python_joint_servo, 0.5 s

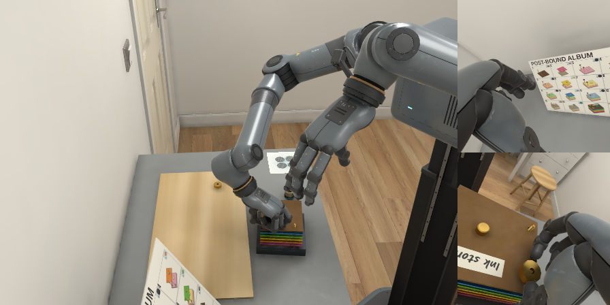R joints 30 60 -46 98 102 -78 -90, 453 -223 939, -1 1 -100, -50 87 1, 16, tips 17 24 108, 26 69 109, 6 44 75, -13 41 67. L joints 98 57 -64 86 -102 85 -129, 605 60 1366, 0 0 -100, -100 0 0, 96, tips 17 13 122, 29 -106 123, 6 -107 125, -18 -107 121. Torso joints 817. Base. Camera 1103 476 1858, -49 -66 -58, -79 61 -3
right.servo_j([0.529, 1.040, -0.802, 1.715, 1.780, -1.361, -1.564])
right.gripper.move(0.016)
right.move_thumb(0.017, 0.024, 0.108)
right.move_index(0.026, 0.069, 0.109)
right.move_middle(0.006, 0.044, 0.075)
right.move_ring(-0.013, 0.041, 0.067)
left.servo_j([1.719, 0.995, -1.122, 1.501, -1.788, 1.480, -2.256])
left.gripper.move(0.096)
left.move_thumb(0.017, 0.013, 0.122)
left.move_index(0.029, -0.106, 0.123)
left.move_middle(0.006, -0.107, 0.125)
left.move_ring(-0.018, -0.107, 0.121)
torso.move(0.817)
base.move(0.000, 0.000, 0.000)

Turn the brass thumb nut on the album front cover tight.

right.servo_j([0.552, 1.022, -0.816, 1.693, 1.777, -1.400, -1.597])
right.move_thumb(0.017, 0.025, 0.108)
right.move_index(0.026, 0.067, 0.109)
right.move_ring(-0.013, 0.041, 0.066)
left.servo_j([1.718, 0.996, -1.122, 1.501, -1.787, 1.479, -2.257])
